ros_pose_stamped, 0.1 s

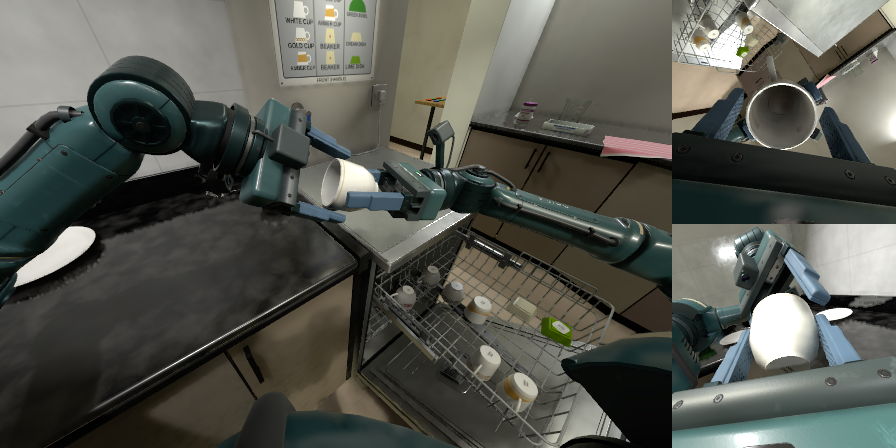R 388 -107 1077, 3 99 15, 100 -2 -2, 67. L 391 -93 1080, 18 -83 -53, 71 -27 65, 86. Base. Head -14 37. Camera 114 -21 1226, 78 -19 -60, -24 -97 0
right_pose: {position: {x: 0.3877, y: -0.1070, z: 1.0766}, orientation: {x: -0.472, y: -0.451, z: -0.537, w: 0.534}}
right_gripper: {position: 0.0672}
left_pose: {position: {x: 0.3911, y: -0.0928, z: 1.0800}, orientation: {x: 0.788, y: 0.382, z: -0.115, w: 0.469}}
left_gripper: {position: 0.0861}
base: {forward: 0.0000, left: 0.0000, turn_left: 0.000}
head: {pan: -0.245, tilt: 0.645}

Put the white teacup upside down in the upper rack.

right_pose: {position: {x: 0.3878, y: -0.1069, z: 1.0767}, orientation: {x: -0.471, y: -0.451, z: -0.537, w: 0.535}}
right_gripper: {position: 0.0616}
left_pose: {position: {x: 0.3914, y: -0.0925, z: 1.0799}, orientation: {x: 0.788, y: 0.382, z: -0.115, w: 0.469}}
base: {forward: -0.0019, left: 0.0000, turn_left: 0.002}
head: {pan: -0.242, tilt: 0.645}
